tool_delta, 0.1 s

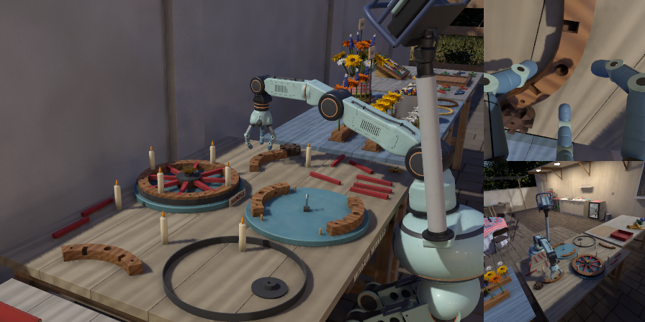R 83 677 2070, 0 100 0, -79 0 61, 72, tips 0 -44 147, 38 22 146, -38 22 146. Base. Camera 753, 0 34 94, 100 -1 0

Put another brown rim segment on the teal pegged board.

R496503514499499500499t500499500i501501500m500500500 B500500500
